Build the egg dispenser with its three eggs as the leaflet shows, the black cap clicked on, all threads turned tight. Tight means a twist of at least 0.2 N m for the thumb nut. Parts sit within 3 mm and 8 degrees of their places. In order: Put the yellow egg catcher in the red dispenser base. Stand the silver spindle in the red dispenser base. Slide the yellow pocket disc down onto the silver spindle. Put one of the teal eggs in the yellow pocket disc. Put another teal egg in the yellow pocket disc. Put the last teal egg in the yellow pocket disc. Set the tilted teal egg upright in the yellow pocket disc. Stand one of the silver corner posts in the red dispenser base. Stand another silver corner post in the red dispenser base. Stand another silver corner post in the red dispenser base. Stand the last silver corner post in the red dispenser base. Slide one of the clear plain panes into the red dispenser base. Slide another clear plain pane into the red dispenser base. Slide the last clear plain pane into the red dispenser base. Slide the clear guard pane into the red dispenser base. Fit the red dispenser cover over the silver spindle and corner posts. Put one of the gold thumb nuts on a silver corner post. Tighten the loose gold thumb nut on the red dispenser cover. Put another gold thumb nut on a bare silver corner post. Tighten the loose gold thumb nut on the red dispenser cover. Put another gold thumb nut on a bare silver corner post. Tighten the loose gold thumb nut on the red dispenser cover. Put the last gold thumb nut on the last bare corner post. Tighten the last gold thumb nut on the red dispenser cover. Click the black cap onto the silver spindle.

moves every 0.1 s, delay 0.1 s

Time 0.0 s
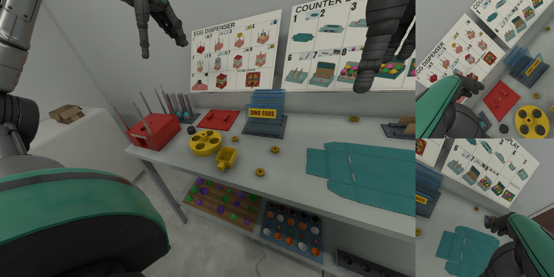C537 R552522304500600500569500572096t515488623i521606624m504606625r487607622l472604602e584496219 L470504356500600500431500427096t515512623i521394624m504394625r487393622l472396602e402512302 E545526

hold
R499496499 L499496499
R499489498e498492498 L498490498e498491498
R498481498501500499500e496483496 L498482497501500499500e496481496
R498474498e494476495 L498474497e495472494
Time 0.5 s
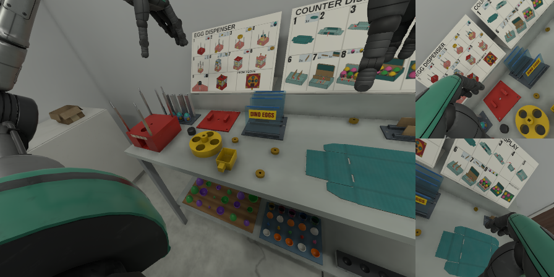C537 R552522304500600500569500572096t515488623i521606624m504606625r487607622l472604602e584497219 L471504356500600500431500427096t515512623i521394624m504394625r487393622l472396602e403512302 E545526

R498472498e493475496 L498472498e497466493
R500473499e493475495 L499474500e497467493
R501479501e494477495 L501478501e497471494
R501481501e495479496 L501481501e497474495
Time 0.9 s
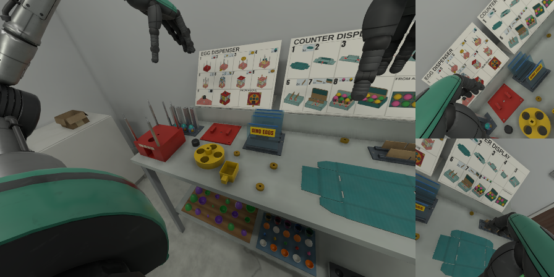C534 R557523308501600500570499572096t515488623i521606624m504606625r487607622l472604602e586499221 L476505361501600501431501428096t515512623i521394624m504394625r487393622l472396602e406512305 E545526

R500481501e495480496 L500481500e497475496
R500481500e495480496 L500481500e497475496
R500482500e496480496 L500481500e498475496
R501482500e496480496 L501482500e498475497
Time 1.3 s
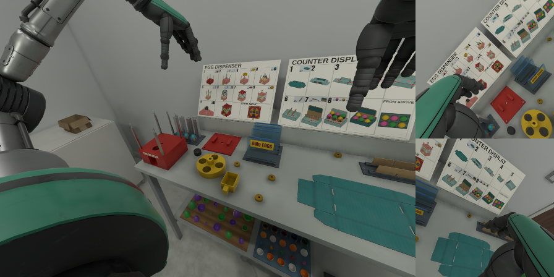C533 R560525311501600500570499571096t515488623i521606624m504606625r487607622l472604602e587501223 L480507364501600501430501428096t515512623i521394624m504394625r487393622l472396602e409511307 E545526

R501482501e496480497 L502482501500500500500e498474497
R501484501500500501500e496480497 L501484502e498476498
R501491501e498486498 L501490501e498483499
R502498501 L501498501500500500500e499494501
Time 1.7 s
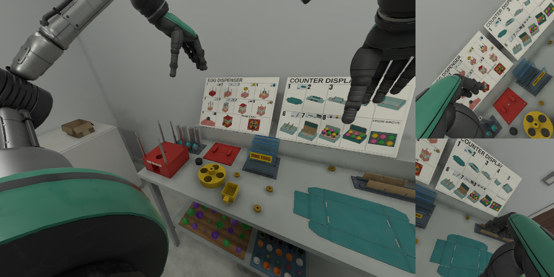C531 R564529315500600500570500571096t515488623i521606624m504606625r487607622l472604602e588503225 L484511369501600501430501429096t515512623i521394624m504394625r487393622l472396602e411511309 E545526

Le501500502
hold
L500498500500500500500
hold
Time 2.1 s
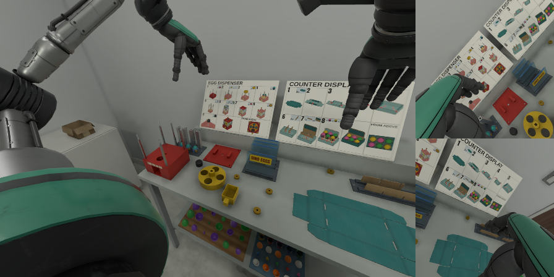C531 R565531315500600500570500571096t515488623i521606624m504606625r487607622l472604602e588503224 L485513369500600500430500429096t515512623i521394624m504394625r487393622l472396602e411511310 E545526

B500500502
B500503509
B501507522
B502511537
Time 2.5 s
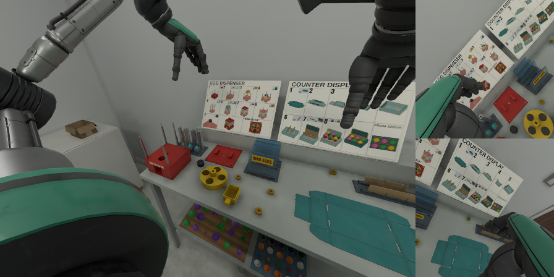C531 R565531315500600500570500571096t515488623i521606624m504606625r487607622l472604602e588503224 L485512369500600501430500429096t515512623i521394624m504394625r487393622l472396602e412511311 E545526

B503515550
B503519560
B503521568
B502522573
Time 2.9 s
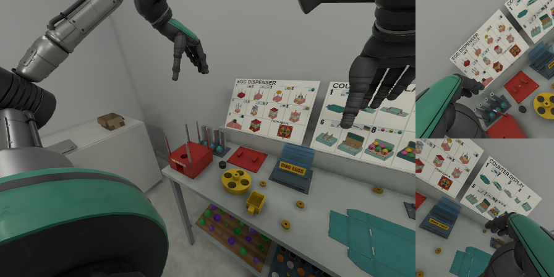C531 R565531315500600500570500571096t515488623i521606624m504606625r487607622l472604602e589503221 L485512369500600500430500429096t515512623i521394624m504394625r487393622l472396602e414510311 E545526

B502523576
B503523575
B503521571
B502519564
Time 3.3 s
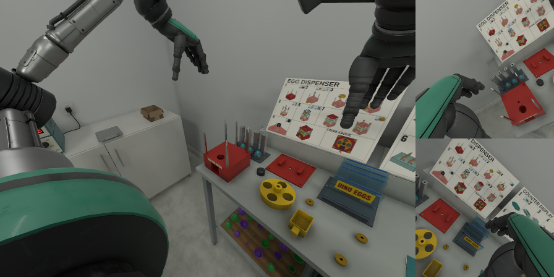C531 R565530315500600500570500571096t515488623i521606624m504606625r487607622l472604602e589503221 L485512369500600500430501429096t515512623i521394624m504394625r487393622l472396602e415511311 E545526

B502516555
R500499497500500500500 B502513543
B502509530
B501505515
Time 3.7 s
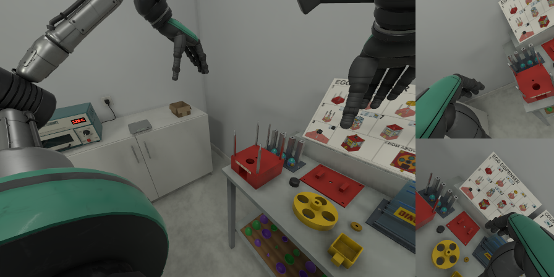C531 R565531315500600500570500571096t515488623i521606624m504606625r487607622l472604602e589503224 L485512369501600500430501429096t515512623i521394624m504394625r487393622l472396602e412511309 E545526

hold
hold
hold
R500499500
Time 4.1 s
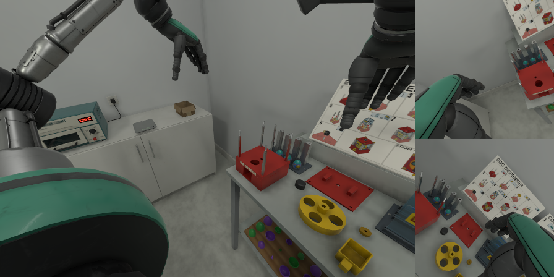C531 R565531315500600500570500571096t515488623i521606624m504606625r487607622l472604602e588503225 L485512369500600500430500429096t515512623i521394624m504394625r487393622l472396602e411511310 E545526

hold
hold
hold
hold
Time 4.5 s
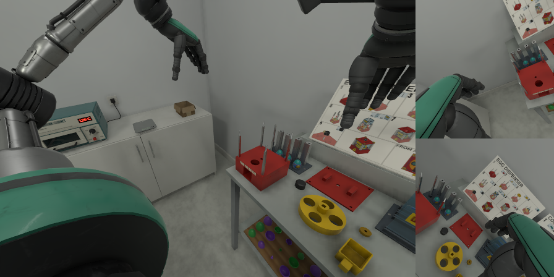C531 R565531315500600500570500571096t515488623i521606624m504606625r487607622l472604602e588503225 L485512369500600500430500429096t515512623i521394624m504394625r487393622l472396602e412511310 E545526

hold
R498500500500500502500
R495502501501500505500
R492505501502499509500e505503496
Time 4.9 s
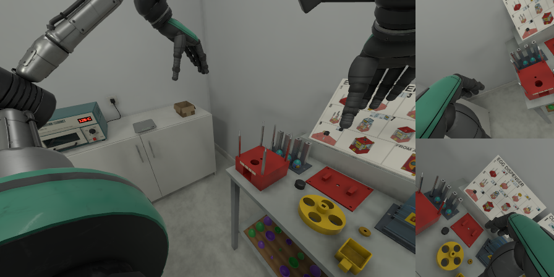C531 R565531315499600500570501571096t515488623i521606624m504606625r487607622l472604602e588503225 L485512369500600500430500429096t515512623i521394624m504394625r487393622l472396602e412511310 E545526

R489506501503499513500e507504494
R484506501504499518500e508506495
R479505501505500523500e510508493
R475502500505501527500e512510491
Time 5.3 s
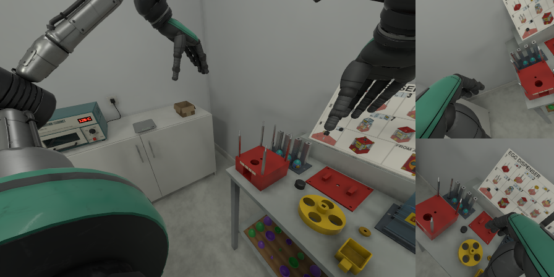C531 R558533316476597504568513572096t515488623i521606624m504606625r487607622l472604602e591505223 L485512369500600500430500429096t515512623i521394624m504394625r487393622l472396602e411511310 E545526

R472498499505502532500e514512488
R470493498505503537500e515514487
R471486496504505542500e516516485
R473476495503507546500e517517481
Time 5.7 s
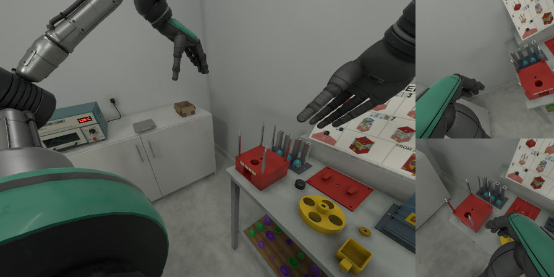C531 R544531316434574512558540571096t515488623i521606624m504606625r487607622l472604602e597510219 L485512369500600500430500429096t515512623i521394624m504394625r487393622l472396602e412511310 E545526

R479466494502509550500e517518479
R487457493499511554500e516520479
R499451494497513558500e516522477
R514448495494515561500e515523474
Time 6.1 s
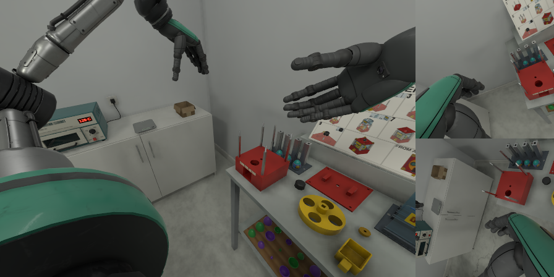C531 R535514314404511525525572565096t515488623i521606624m504606625r487607622l472604602e603517211 L485513369500600500430501429096t515512623i521394624m504394625r487393622l472396602e412511310 E545526

R531448495491515563500e513522474
R547451496489516565500e512523470
R563462496487517567500e510524470
R576475496485517568500e508523468
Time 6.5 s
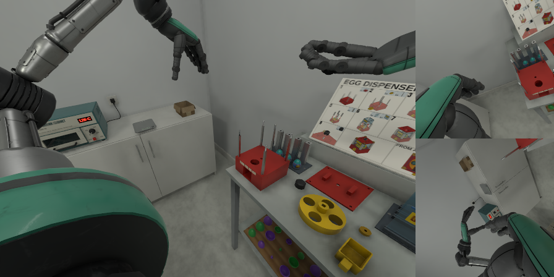C531 R551490314439439550467578554096t515488623i521606624m504606625r487607622l472604602e609526200 L485512369500600500430500429096t515512623i521394624m504394625r487393622l472396602e411510310 E545526

R586493494483517568500e505520468
R591510491483517567500
R592525484484519566500
R591537477484520563500e499514462
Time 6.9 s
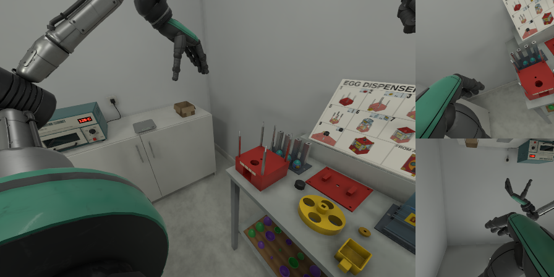C531 R585488313513432572425541552096t515488623i521606624m504606625r487607622l472604602e611534186 L485512369500600500430501429096t515512623i521394624m504394625r487393622l472396602e411511310 E545526

R590544467485522559500e496508462
R589551458486525555500
R586552447488527551500
R578555437489528549500
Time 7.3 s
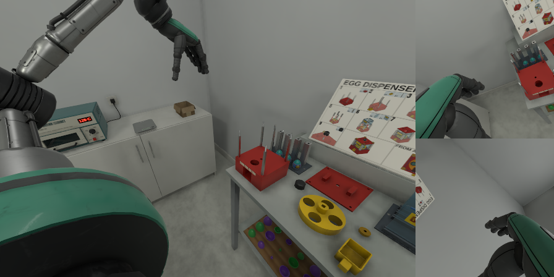C531 R626508300575490566433489574096t515488623i521606624m504606625r487607622l472604602e610537170 L485512369500600500430501429096t515512623i521394624m504394625r487393622l472396602e411511310 E545526

R565555430490528547500
R550553428492526545500
R534548429493524543500
R520542431494522540500
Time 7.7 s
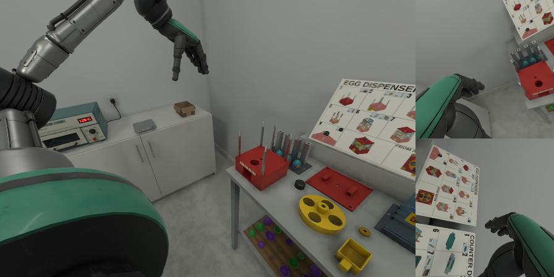C531 R656537267576560527489471595096t515488623i521606624m504606625r487607622l472604602e605537154 L485512369500600500430500429096t515512623i521394624m504394625r487393622l472396602e411511310 E545526

R508536436496520536500
R500530442497518533500
R494524449497516530500
R490519456498513527500
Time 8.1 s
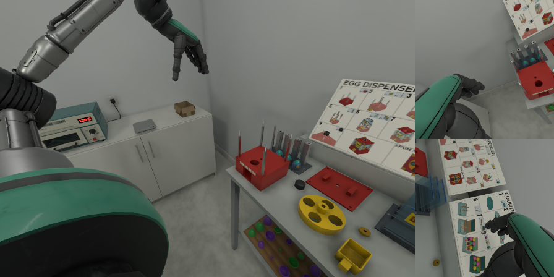C531 R658553240540591505529482594096t515488623i521606624m504606625r487607622l472604602e599537143 L485512369500600500430500429096t515512623i521394624m504394625r487393622l472396602e411511310 E545526

R488514463499510524500
R488509470499508520500
R489506476499507516500
R491504483499505511500
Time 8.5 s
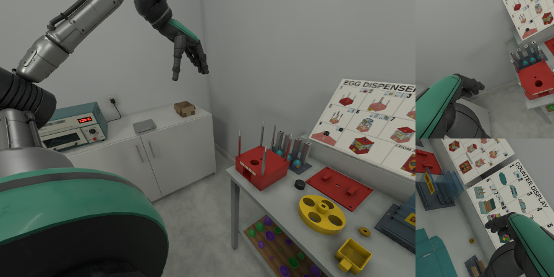C531 R652559225509600500546496589096t515488623i521606624m504606625r487607622l472604602e593536136 L485512369500600500430500429096t515512623i521394624m504394625r487393622l472396602e411511310 E545526

R494502488500503508500
R497501494
hold
hold
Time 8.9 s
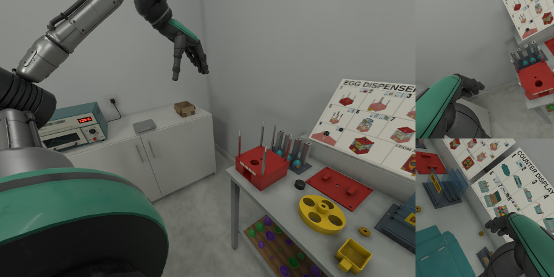C531 R649560220499600500549501587096t515488623i521606624m504606625r487607622l472604602e591536134 L485512369500600500430500429096t515512623i521394624m504394625r487393622l472396602e411511310 E545526

hold
Lm500503500
Li498500500m500520498r500513502l500503502
Li496500500m500547483r501546492l502524507
Li495500500m502555459r502561468l506556494
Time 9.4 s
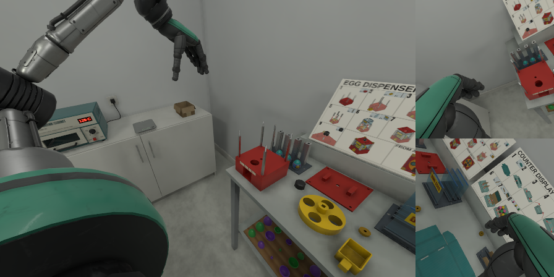C531 R649560220499600500549501587096t515488623i521606624m504606625r487607622l472604602e591536134 L485512369500600500430500429096t515512623i521394624m504400625r487396622l472396603e411511310 E545526

Lm502539454r502549450l507561465
Li498500500m502515468r502521458l504537454
Ll501509465
Lm500500496l500500488
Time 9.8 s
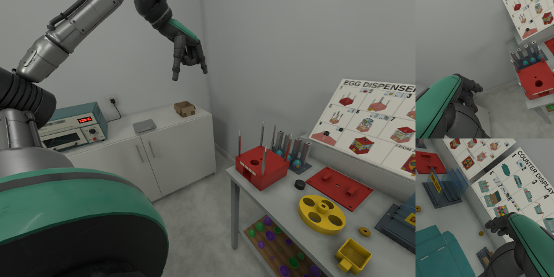C531 R649560220499600500549501587096t515488623i521606624m504606625r487607622l472604602e591536134 L485512369500600500430501429071t515512623i516395624m506456577r490460573l478462568e411511310 E545526

Lt500499500i500501500r500500495l501499495
L505504497501502500500t500494501i500507501m500500499
L511511492504505500500t500489501i500511501
L519520487507510499500t500485501i500514501
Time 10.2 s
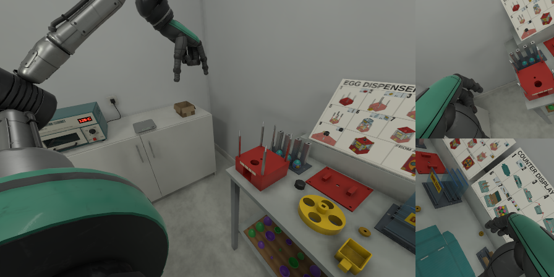C531 R649560220499600500549501587096t515488623i521606624m504606625r487607622l472604602e591536134 L486514368500600502428501430065t515508624i516400625m506456574r490460567l479461560e411511310 E545526

L527527483508514498500t500487500i500514500
L532533479510516498500t500488500i500513500
L534535477511517498500t500487500i500512500
L535536476511518498500t500486500i500513500
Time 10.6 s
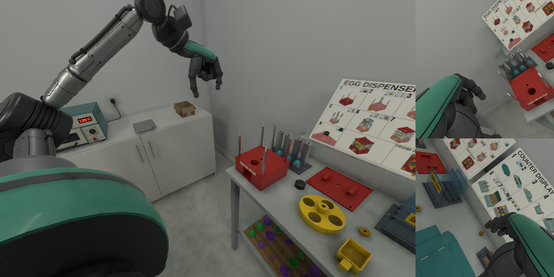C531 R649560220499600500549501587096t515488623i521606624m504606625r487607622l472604602e591536134 L496524363503599513418510444043t515494624i516416625m506456574r490460567l479461560e410523314 E545526

L535536476512518498500t500489500
L535536475512518498500t500492500i500505500
L535536475511517498500t500499500i500503500
L534537475511517498500t500498500e504520501
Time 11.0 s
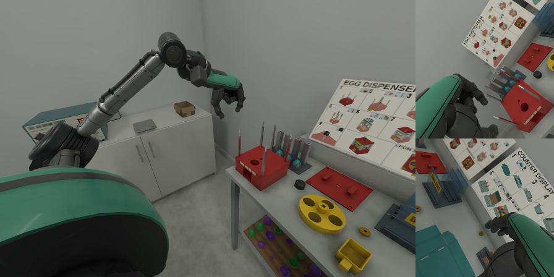C531 R649560220499600500549501587096t515488623i521606624m504606625r487607622l472604602e591536134 L513541352511595530406520473022t515479624i516428625m506456574r490460567l479461560e413541319 E545526

L533537474511518498500t500496499i500506499r500499499l500500499e503516500
L532536472511518498500t499500500i499500500l500500499e504511501
L531535471511517498500t499500500l500501500e507515503
L531536471512517498500t500501500l500500501e512523504
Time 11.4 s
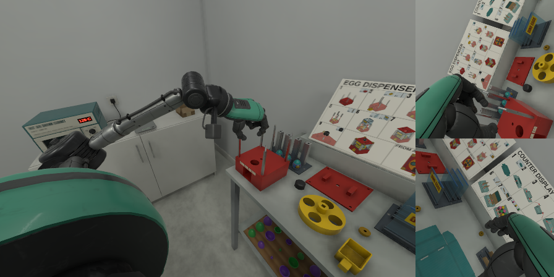C531 R649559220499600500549501587096t515488623i521606624m504606625r487607622l472604602e591535134 L528556341522588541403524502019t515477624i515430625m506456574r490460566l479461559e415547319 E545526

L531536471511517498500
L530535469511517498500
L529535467511517498500
L528535466511517498500
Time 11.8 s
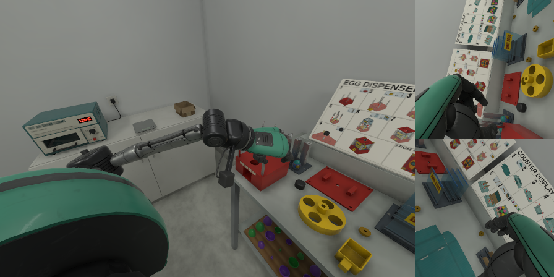C531 R649560220499600500549501587096t515488623i521606624m504606625r487607622l472604602e591535134 L541571329535580548407523530020t515477624i515429625m506456574r490459566l479461560e421559321 E545526

L527535466511517498500
L526534466510517498500
L526533465510516499500
L526534464511516499500
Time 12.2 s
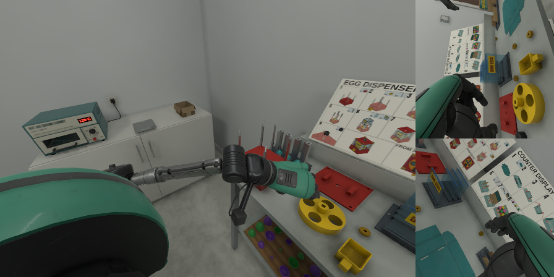C531 R649560220499600500549501587096t515488623i521606624m504606625r487607622l472604602e591536134 L554586315549571550418518555020t515477624i515429625m506456574r490459566l479461560e430573319 E545526

L525534464511516498500
L525534465510517498500
L525533465510517498500
L524531467510515499500
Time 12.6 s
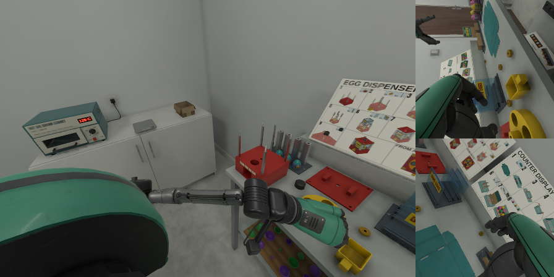C531 R649560220499600500549501587096t515488623i521606624m504606625r487607622l472604602e591536134 L566600300562562548434509575020t515477624i515429625m506456574r490459566l479461560e440584316 E545526

L522529470508514499500
L516525479506510499500
L508520489503506499500
L502512496
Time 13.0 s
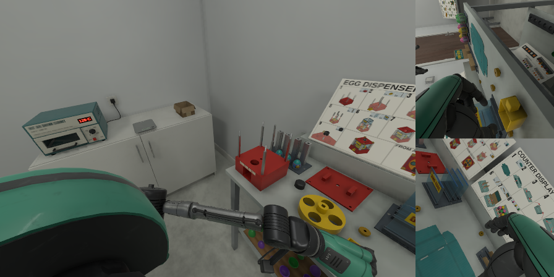C531 R649560220499600500549501587096t515488623i521606624m504606625r487607622l472604602e591536134 L574611289571556543448500585020t515477624i515429625m506456574r490459566l479461560e449590314 E545526

hold
hold
L500500501
hold
L499504501
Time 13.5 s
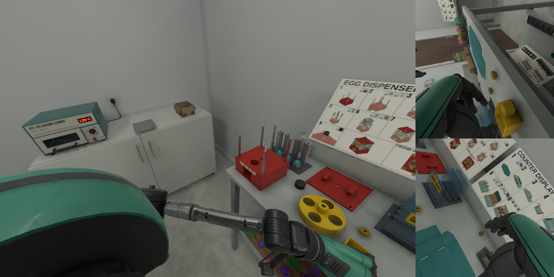C531 R649560220499600500549501587096t515488623i521606624m504606625r487607622l472604602e591536134 L575613288571556542449500586020t515477624i515429625m506456574r490459566l479461560e450590313 E545526

L498509501
L498514501501501500500
L498517501
L498516501500501500500
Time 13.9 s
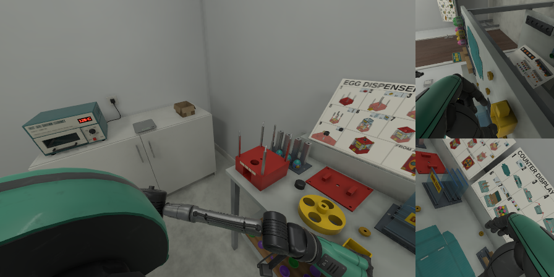C531 R649560220499600500549501587096t515488623i521606624m504606625r487607622l472604602e591536134 L574617289572556542449500586020t515477624i515429625m506456574r490459566l479461560e449590313 E545526

L498513500
L498507500
L499503500
hold
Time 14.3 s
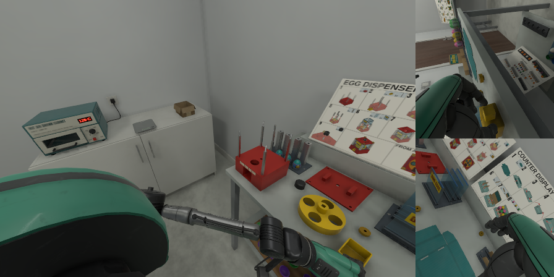C531 R649560220499600500549501587096t515488623i521606624m504606625r487607622l472604602e591536134 L574622289572556541450500587020t515477624i515429625m506456574r490459566l479461560e448591312 E545526

Li500501500
L500499500t500496500i500505500
hold
Li500505500
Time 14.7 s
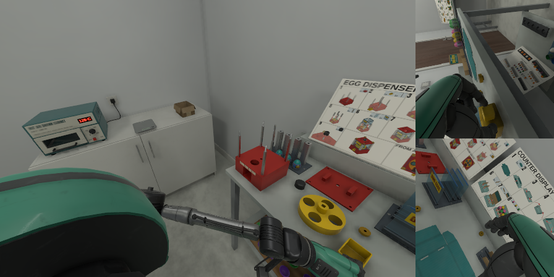C531 R649560220499600500549501587096t515488623i521606624m504606625r487607622l472604602e591536134 L574623289572556541450500587017t515476624i515431625m506456574r490459566l479461560e448591312 E545526

Lt500497500i500505500
Lt500497500i500505500
Li500505500
Lt500497500i501505500
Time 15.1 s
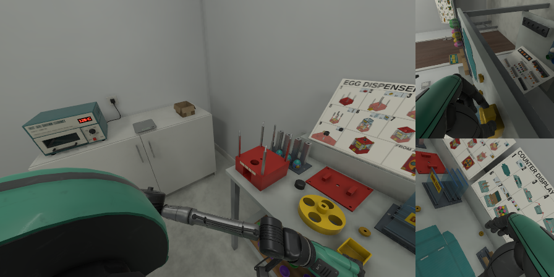C531 R649560220499600500549501587096t515488623i521606624m504606625r487607622l472604602e591536134 L574622289572556541450500587010t515472624i515437626m506456574r490459566l479461560e448591312 E545526

Lt500497500i501505500
Lt500496500
Lt501494498i501508497l500500499
Lt502484495i503518493m500500497r500500497l501500497
Lt503474490i505526488
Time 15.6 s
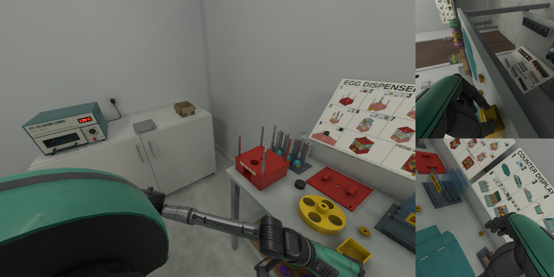C531 R649560220499600500549501587096t515488623i521606624m504606625r487607622l472604602e591536134 L574622289572556541450500587007t515470624i516441626m506456574r490459566l478461560e448591312 E545526

Lt503473490i505525488m500500497r500500497
Lt503472490i505526488m500500497r500500497l501500497
Lm500500497
Lt503473489m500500497r500500497
